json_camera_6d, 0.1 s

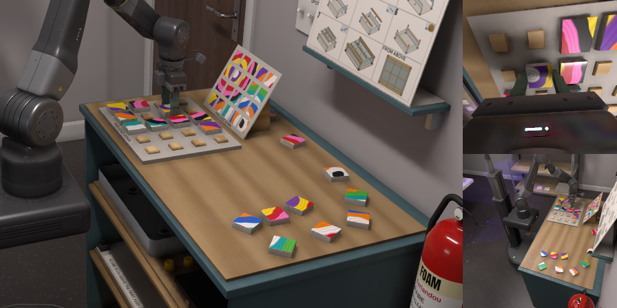R -176 -131 2149, -7 89 45, 46 43 -78, 49. Base. Camera 905, 7 -89 -45
{"arm": {"position": [-0.176, -0.131, 2.149], "rotation": [0.885, -0.154, 0.439, 0.460, 0.430, -0.777], "gripper": 0.049}, "base": [0.000, 0.000, 0.000]}

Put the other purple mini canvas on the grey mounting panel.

{"arm": {"position": [-0.176, -0.126, 2.151], "rotation": [0.885, -0.155, 0.439, 0.460, 0.430, -0.777], "gripper": 0.059}, "base": [0.000, 0.000, 0.000]}
